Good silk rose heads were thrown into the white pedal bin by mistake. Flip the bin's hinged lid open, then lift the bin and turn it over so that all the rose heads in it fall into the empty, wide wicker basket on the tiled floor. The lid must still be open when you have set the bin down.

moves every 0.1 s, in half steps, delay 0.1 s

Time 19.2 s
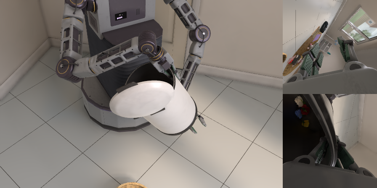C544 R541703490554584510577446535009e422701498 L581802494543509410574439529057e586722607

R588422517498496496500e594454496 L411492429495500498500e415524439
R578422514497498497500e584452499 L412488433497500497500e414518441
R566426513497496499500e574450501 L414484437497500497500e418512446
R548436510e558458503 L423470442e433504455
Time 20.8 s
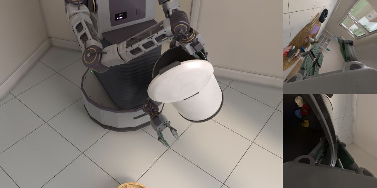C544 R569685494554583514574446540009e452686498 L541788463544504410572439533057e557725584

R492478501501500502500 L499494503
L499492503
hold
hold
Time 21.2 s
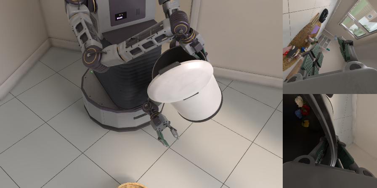C544 R569684494553583514574446540009e452686498 L541787463544504410572439533057e557725584

hold
L501482502
L502466504
L504446505
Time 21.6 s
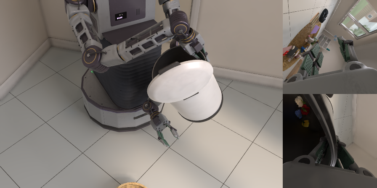C544 R569684494554583514574446540009e452686498 L541787463544504410572439532057e558725584

L507434506
L511434506497500499500
L516444506e540482507
L522460510
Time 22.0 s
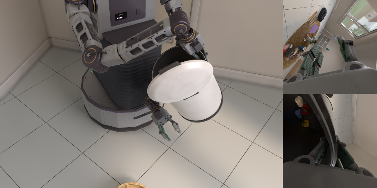C544 R569684494554583514574446540009e452686498 L542775464544504410572439533057e567723587

L523468512
L523478512
R492482501 L517484508499500498500
R482480493503496501500 L509492501502500495500
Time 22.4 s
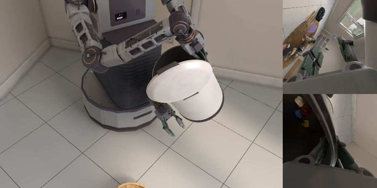C544 R569684494555582513574445539009e451687498 L547769466544503410572439533057e574720589

R470476480506496498500 L505496496503500492500
R452472460509498490500 L508500488507502486500
R441470445511500484500e444522491 L512504482509502481500
R432472429514502477500e432532494 L522504475511504476500
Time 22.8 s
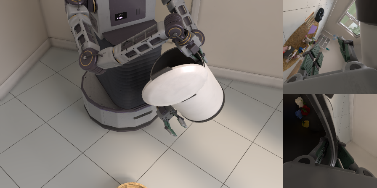C544 R565683490559579516570439537009e446690497 L549769465543504410569434531057e575719589

R433472420516502471500e428538500 L527502471512506473500
R438478411517506464500e431546508 L540500467511508469500
R443486409517508464500e443546514 L548498464511512469500
R451494410517508464500e456544519 L559498464513514468500
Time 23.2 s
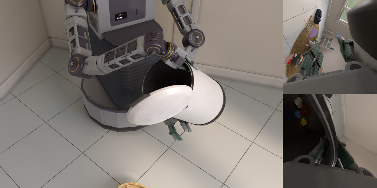C544 R553682474573564524558424530009e433697497 L555771458541503409555420523057e575716585

R457502414517508464500e470542522 L565496463513514468500
R463510418517508464500e482540523 L572494465513514468500
R468518420517508464500e491536524 L576492465513514468500
R471526428515508465500e504534524 L579490466513514468500
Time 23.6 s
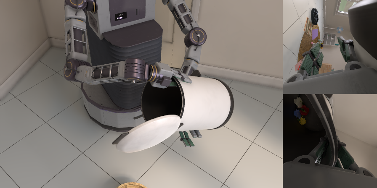C544 R544685456587541526538409517009e427706501 L567772450533501406537408512057e576712581

R473532431515508465500e512530523 L577490467514514466500
R472542436514508472500e514520518 L573488468515514465500
R470548441511506480500e516508511 L566488472516512467500
R466556447510506487500e513502505 L560484472514512468500
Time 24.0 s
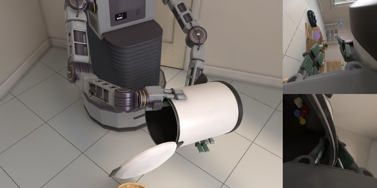C544 R540694441595516525515401506009e428712506 L581772443525502403514401501057e576707577

R461564454507504491500e511498500 L554484474516510467500
R455570461507502497500e505492496 L543482479515506470500
R452570470506500499500e503490492 L530480485514504472500
R451566482505498502500e500488489 L516480491513502475500
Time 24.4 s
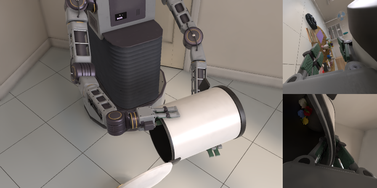C544 R533706429598500522500400499010e431714507 L590774437519505402490401493056e570706572

R455560491502496506500e497484488 L508478494512500477500
R463548494501496506500e499480487 L501476493512500482500
R470542496501498508500e500480485 L499476492512500486500
R475536498502498510500e502480484 L497478493510500489500
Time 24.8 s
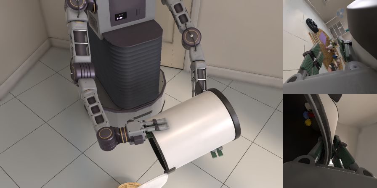C544 R523718425597491522492400495014e431713507 L592774437520507402473404488055e568706571

R480532500500498511500e504480483 L495480493511498491500
R484528503500496511500e505476482 L495480493512498493500
R486524502e505474482 L494476492510498493500
R486518504498496512500e504476483 L494470492510498493500
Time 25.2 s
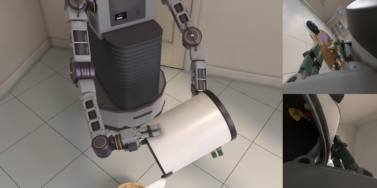C544 R517724423597486522488401492017e431711505 L591774436520508402465407485055e569705571

R489510505e504476483 L494464492510498493500
R491502504499498513500e500482485 L494454492510498493500
R491494504497496514500e497482488 L492448492510498493500
R491492504497496514500e495486489 L494444492512498493500
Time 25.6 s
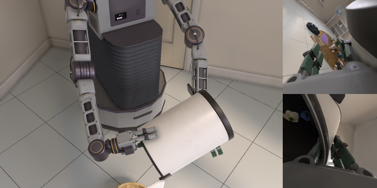C544 R514726421596482521484402490017e432708504 L590771436521508403459410484055e573703572

R493492505496496517500e493488490 L495444493513498494500
R493492505497496519500e493488488 L495440493513500494500
R494492507495496519500e493488488 L495438493510498493500
R494490507495496518500e491490489 L494438492510498493500
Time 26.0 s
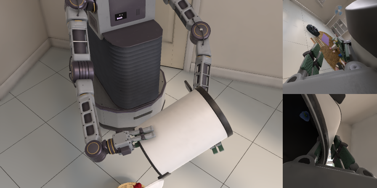C544 R510723420595478521480403488018e431708503 L589764436522509403454413481055e580698574

R495488504 L492438492512498493500
R495486504495498518500 L492434492512498493500
R496486506496496515500 L491434493511498495500
R498488505496496515500 L491436493511498495500
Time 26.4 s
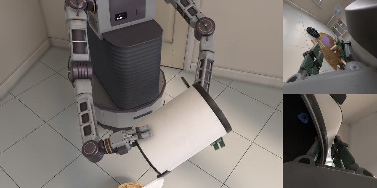C544 R507720419594475521477404486019e430708503 L589755435523510403449417480055e585693575

R501490506496496515500 L491444495511498495500
R503492507 L492452492
R507494510493496518500 L493460494510498498500
R509498511493496520500
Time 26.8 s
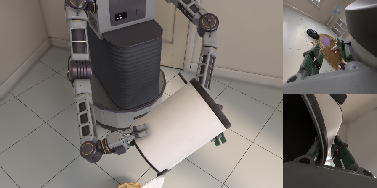C544 R505717418593470520473405485020e430707502 L588748435523511403445419478055e589689576

L494472496
hold
hold
hold
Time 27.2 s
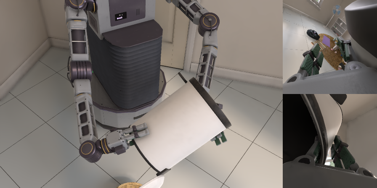C544 R505717418593469520472405484020e429707503 L588747435523511403444420478055e589688576

hold
hold
hold
R516508513491496524500 L494492496507496506500
R522516515490496528500 L497510497507496510500e483504486
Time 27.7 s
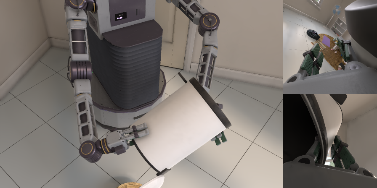C544 R505717418593469520472405484020e429707503 L588747435523511403444420478055e589688576

R529528518489496531500 L499538498504498514500e470522487
R534536523487496532500 L502550499503498516500e461536480
R538536523487496532500 L503560501502498519500e452542484
R538532523490496526500 L504556498502496519500e445542482
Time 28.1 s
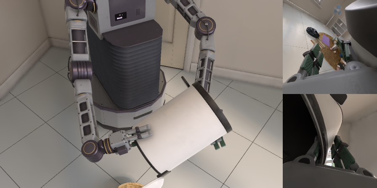C544 R508721419595477521479403487020e430708503 L589757435522510403450416480055e584694575

R541524524489498524500 L506552498502496521500e437540479
R548498525489498524500 L506534499501496523500
R558470527489498524500 L512514502498496527500
R566442532487500525500 L512496502497498529500
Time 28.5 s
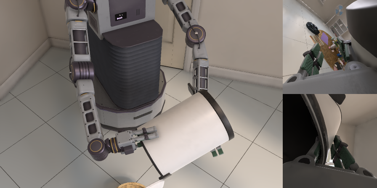C544 R515725422597486522488401490017e431710505 L591771436520508402462409484055e572704572

R572426536487500525500 L511488500497498534500
R567416539486498523500 L501480502496496537500
R559414542486496519500 L488478507494496537500
R547420547486496519500 L475480513494494537500
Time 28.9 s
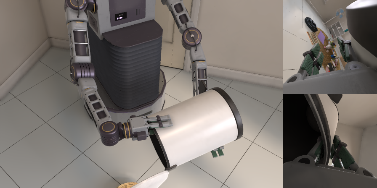C544 R529711428598500522501400496013e430714507 L592773437518505402482402492055e569706572

R538424553486496519500e493488488 L465482519494492537500
R529428557488494518500e488486488 L452482525495488539500
R523432560488494518500e491484489 L445484530494488537500
R519436564486494523500e490476482 L435486532494490537500
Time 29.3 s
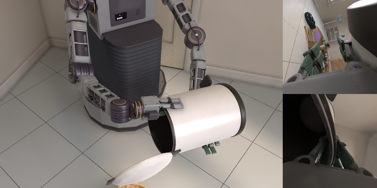C544 R538697438596513524513401502009e428713506 L586772441523501403507400501055e574708576

R518442566481494528500e491470478 L433488536493490535500
R518446573482492529500e496466476 L429488537495488535500e508514518
R519452575482492529500e503464477 L428490540495488535500e503516516
R525460578481492528500e511462480 L432490540496490532500e498518516
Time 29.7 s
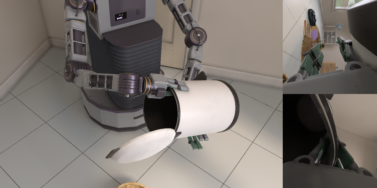C544 R543687452590536525534407512008e426708502 L571771448531499405531406511056e576712581

R529466583481492528500e520462481 L435492541496490530500e495520518
R535470587481492528500e531460482 L439492541496490530500
R542476587481492528500e544458485 L446492541496492530500
R551480587483492527500e557458491 L456488539495492528500
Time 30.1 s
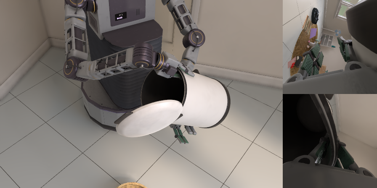C544 R550683469577559523555420524008e429699498 L558771456539500408551417522056e574716584

R555484587483492527500e566458498 L462488538495494528500
R556488578484492524500e569460503 L471490534495496524500
R552488565486494519500e563462505 L480490528496498521500
R540486548488496514500e549470507 L486492519496500517500
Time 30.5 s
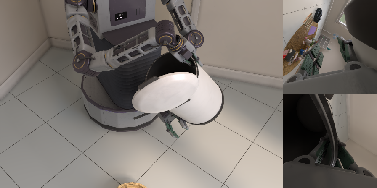C544 R562684487560578518570438535008e443690497 L550769463544501410566431531057e574720588

R528482536491496510500e540472507 L491496515498502512500
R515476520e523478503 L494498511500502504500
R504468509
R496466502500498500500
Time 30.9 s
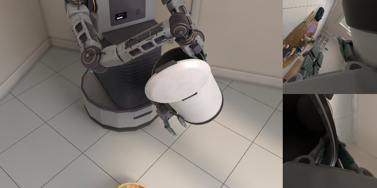C544 R569686494553584514574446539008e451686498 L548768466544503410572439533057e575721590

hold
L498498501500500500500
hold
hold
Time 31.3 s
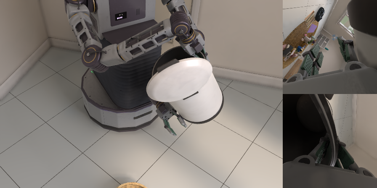C544 R569685494553584514574446540008e452685498 L548768466544503410572438533057e575721590

R494474502 L499494503
R494474502
hold
hold
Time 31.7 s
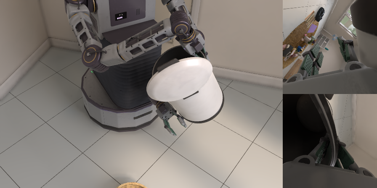C544 R569684494553583515574446540008e452685498 L548768466544503410572439533057e575721591

hold
L488504497
L475516491
L467538488
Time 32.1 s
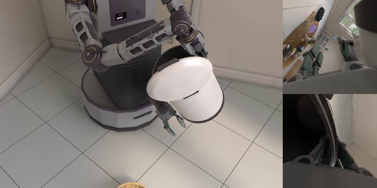C544 R569684494553583514574446540008e452685498 L547769465544503410572439533057e574721590

L468556487
L477574492
L486584497
R483482501499502498500 L504586509
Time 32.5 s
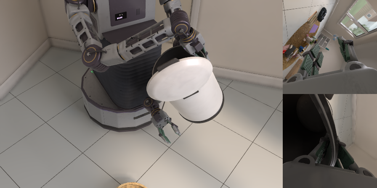C544 R569684494553583515574446540008e452685498 L542783463544502410572439533057e562725586

R464486498 L522580521
R438492492498502501500 L547564539503500501500e491510510
R416498486500502504500 L565544555e537506525
R400500484501504506500 L584522564505500502500e577500543
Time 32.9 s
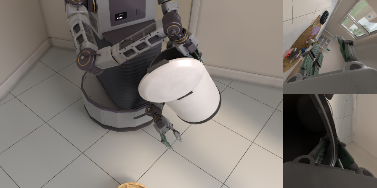C544 R561685493555582513573444539008e446688497 L548799468544503410572438533057e553728586

R393504485500504504500 L589510571506500504500e593494554
R389506485500504500500 L592500572506500504500e594486557
R388508483500504500500 L592498572506500504500e589482560
R388510483501506502500 L592496572506500504500e582478558
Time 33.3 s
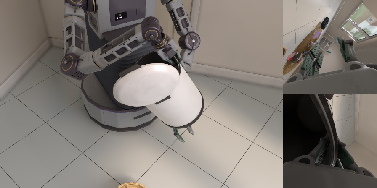C544 R540690490556582511575445536008e427695495 L566802483544508410573439530057e572727597

R389512485500504504500 L592494572506500504500e575472559
R388514483500504504500 L592492572508500503500e571466559
R388514483499504503500 L592488572509500505500e567462560
R388514483499506503500 L592486572511500506500e566456563
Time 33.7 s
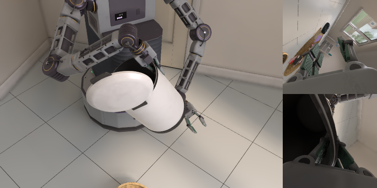C544 R518696487555583510577445533008e405699498 L585801497543515411575440526057e589721610

R391514484499506503500 L590482572513500505500e564450564
R388518483500506504500 L592480572514500507500e558444564
R391518484500506504500 L588478569514500507500e551442563
R397516483500506504500e399464548 L584480564512500508500e542446556
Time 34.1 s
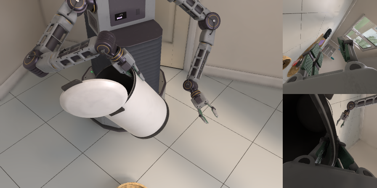C544 R496703484556582507577444530008e381700507 L604798512542526413578441521057e603710624

R407514486500506504500e411456545 L570484557511500506500e531454547
R416510486e420448541 L560486548509500505500
R430504489500504504500e440450532 L540490533506500504500
R444500491e455456526 L526492519503500503500
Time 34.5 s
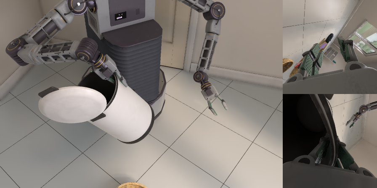C544 R478709481557582506578444528008e360691518 L618795524541534416581443516057e610700635

R454496494497504503500e462456523 L516492513503500501500
R451496493e460438524 L517494514503500501500
R454494494499504503500e461424521 L514494512
R459490496e477434512
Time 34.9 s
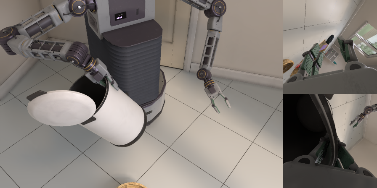C544 R469713479557582505578444527008e350680525 L622794526540537416581444515057e612697638

R469486498e488458507
R473486498e488488514
R475486498e493504514
R475488498497502499500e493520518
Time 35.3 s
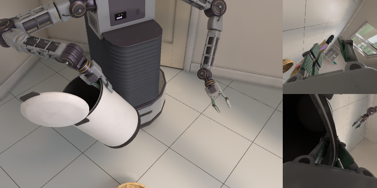C544 R463715479555583504580446525008e346671528 L623794526540537416581444515057e612696639

R475488498e495530518
R475486498500502500500 L501496502
R475486498
R472490497
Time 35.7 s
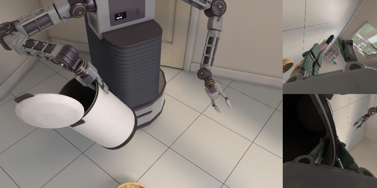C544 R458716478555583504580446525008e344678532 L623794526540537416581444515057e612696639

R452500495498504501500
R424510491498504501500
R404520489501506502500e493562570
R399522487500506504500e494542566
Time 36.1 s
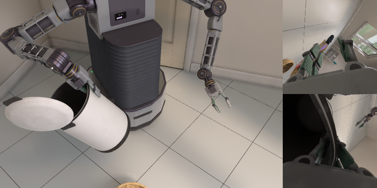C544 R447721476556583502580445523008e344691542 L623794527540537416581444515057e612696639

R399526487500506504500e496534561
R400528484497506503500e501536558
R400530486498506505500e504536555
R401532488498506505500e505524546
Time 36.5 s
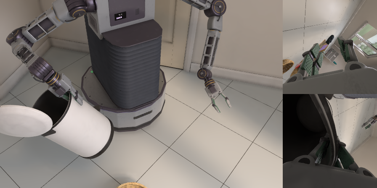C544 R426730473555584500582447520008e344701557 L622794527540537416581444515057e612696639

R403534487499506507500e501512537
R405536486499506507500e497504529
R407536486499508509500e496498521
R405540486498508510500e495498519
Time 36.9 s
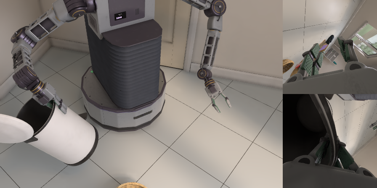C544 R406742470552585497584449517008e345706566 L622794526540537416581444515057e612696639

R409542485498506510500e496496511
R410544484498506510500e497496503
R413546485498506512500e497494499
R416550486498506512500e498496494
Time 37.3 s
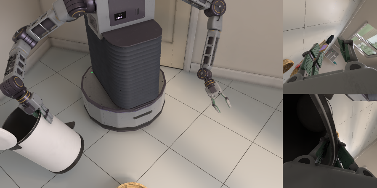C544 R388756467549587494587452513008e345707571 L623794527541537416581444515057e612696639

R423556487498506512500e499496487
R433560485498506512500e501500482
R447560488498506512500e502502480
R463560490499504513500e504504479
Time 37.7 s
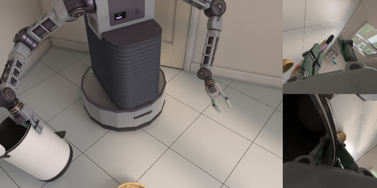C544 R373773465546589491589455510008e346708570 L622794527541537416581444515057e612696638

R482552495499502513500e504504479
R496542495499502513500e505504481
R508534499498500516500e504504483
R517528499499500518500e503502486
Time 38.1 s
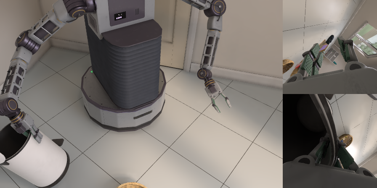C544 R370789464541591490591460508009e348711568 L623794526541537416581444515057e612696638

R531524502498500520500e502502488
R543518503499500522500e501500487
R551524508498498525500e501500487
R560532509498496527500e505504481
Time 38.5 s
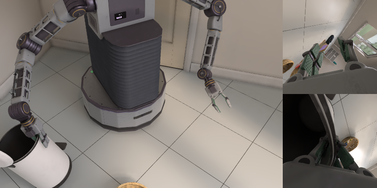C544 R377797464530595489595471507009e350713566 L623794527541537416581444515057e612696639

R567532508497498528500e511510476
R567528508498498525500e517514473
R560522509501496522500e522518471
R553518508502496519500e524520470
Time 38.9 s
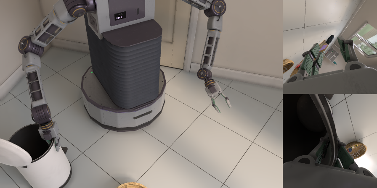C544 R391807465511598486599490507008e352716563 L622794526540537416581444515057e612696638

R542510506502498514500e520516476
R530504504502498510540e517512479
R517508504502496506540e510506483
R506506504503494503540
